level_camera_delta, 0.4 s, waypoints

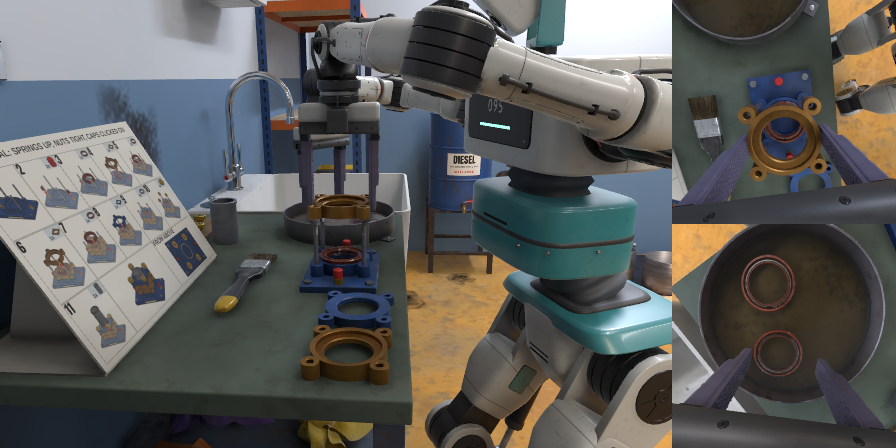R -35 266 1174, 0 100 1, -74 0 -67, 88. L 4 203 857, 0 100 0, 99 0 -10, 94. Base. Camera 331, -1 27 96, 100 2 0

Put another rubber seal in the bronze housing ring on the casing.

R504501509499497499500 L501498499500500500490 B500500500
